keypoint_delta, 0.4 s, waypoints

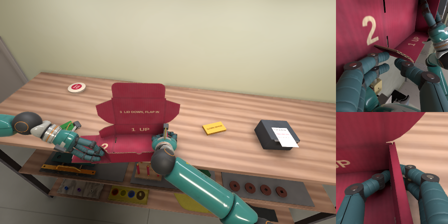R 18 553 419, 3 57 82, 100 -3 -1, 3, tips 0 -9 144, 12 11 146, -12 11 146. L -221 530 309, 82 56 -10, 56 -83 -6, 8, tips 0 13 146, 12 -13 147, -12 -12 146. Base. Camera 578, 4 70 71, 100 -6 0

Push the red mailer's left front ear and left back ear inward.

R502507498504495503495495503t500525485i500475487m500476488 L539501516507491512503500511t500501500i500500500m500500500
